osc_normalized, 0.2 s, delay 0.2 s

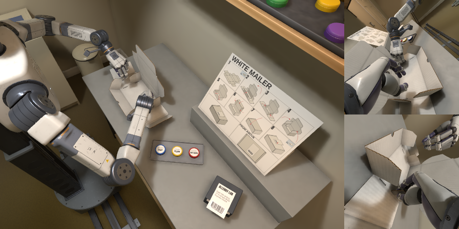R 518 -124 36, 48 -1 -88, 4 100 1, 0, tips 15 40 124, 23 53 125, 6 53 125, -10 43 56, -22 42 51. L 460 73 124, 10 -18 -98, -15 97 -20, 22, tips 15 -27 124, 24 -64 125, 6 -64 125, -10 -41 66, -21 -39 59. Base. Camera 192 -782 997, 33 46 -82, 82 -57 0

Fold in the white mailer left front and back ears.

[0.000, 0.000, 0.000, 0.000, 0.000, 0.000, 1.00, 0.000, 0.000, 0.000, 0.000, 0.000, 0.000, 0.000, 0.000, 0.000, 0.000, 0.000, 0.000, 0.000, 0.000, 0.000, -0.029, 0.059, -0.102, -0.037, -0.021, -0.079, 0.57, 0.000, 0.000, 0.000, 0.000, 0.000, 0.000, 0.000, 0.000, 0.000, 0.000, 0.000, 0.000, 0.000, 0.000, 0.000, 0.000, 0.000, 0.000]
